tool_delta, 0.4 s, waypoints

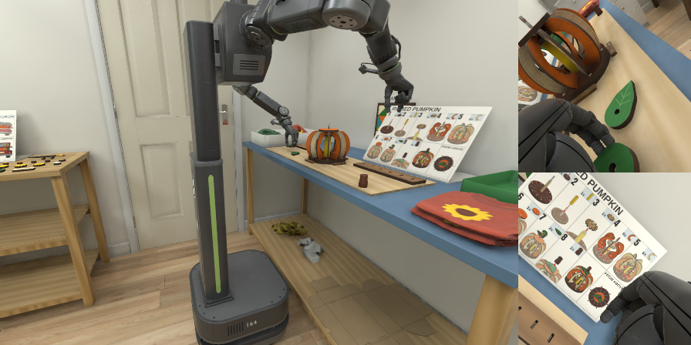R 456 27 843, 0 100 0, 94 0 35, 22, tips 12 15 104, 12 63 105, 5 37 62, -8 33 55, -18 33 50. L 183 241 1407, 1 100 -2, -54 2 84, 40, tips 13 -9 105, 20 -61 105, 6 -61 105, -8 -33 52, -18 -33 47. Base. Camera 1088, 0 28 96, 100 1 0

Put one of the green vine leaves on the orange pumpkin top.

R500500500501500500499t501500500i500500500m500500500r500500500l500500500 L500500496501500499486t501484498i499509498m500509498r500500497l500499497 B500500500
